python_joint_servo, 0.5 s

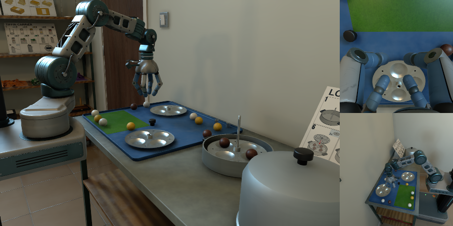R joints -62 49 31 84 0 66 -32, 566 243 947, -1 0 -100, 72 70 -1, 43, tips 0 -31 157, 31 0 157, 0 31 157, -32 0 157. Torso joints 579. Base. Camera -79 -905 1243, 54 79 -29, 83 -56 1
arm.servo_j([-1.081, 0.856, 0.544, 1.461, 0.006, 1.148, -0.552])
arm.gripper.move(0.043)
arm.move_thumb(0.000, -0.031, 0.157)
arm.move_index(0.031, 0.000, 0.157)
arm.move_middle(0.000, 0.031, 0.157)
arm.move_ring(-0.032, 0.000, 0.157)
torso.move(0.579)
base.move(0.000, 0.000, 0.000)

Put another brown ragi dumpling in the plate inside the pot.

arm.servo_j([-1.094, 0.637, 0.737, 1.257, -0.010, 1.153, -0.296])
